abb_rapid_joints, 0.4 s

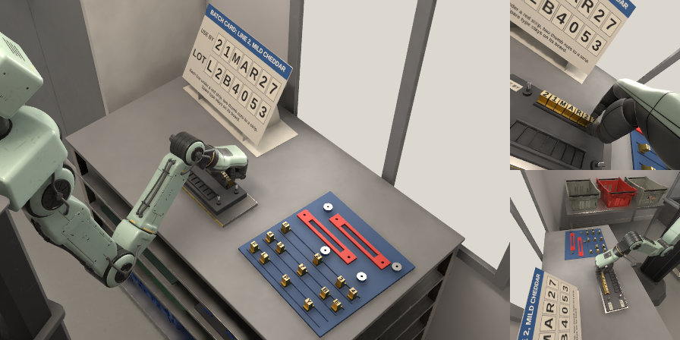R joints 14 9 115 -9 -86 14, 604 -143 845, 5 0 -100, 86 -50 5, 0, tips 20 42 148, 22 70 150, 8 54 76, -13 52 68. Torso joints 587. Camera -517 -743 2249, 62 28 -73, 42 -91 0
MoveAbsJ [13.8,9.5,114.9,-9.3,-85.7,14.2], vmax, fine, tool0;
g_MoveTo 0.5;
Set_thumb [19.6,42.2,148.4];
Set_index [21.6,69.9,150.2];
Set_middle [8.3,53.7,75.7];
Set_ring [-13.4,51.9,67.8];
Set_torso [586.8];

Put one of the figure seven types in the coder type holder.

MoveAbsJ [13.1,9.7,114.7,-10.6,-86.0,14.1], vmax, fine, tool0;
g_MoveTo 0.0;
Set_thumb [20.7,53.6,145.2];
Set_index [23.5,57.9,146.3];
Set_middle [8.2,53.4,76.4];
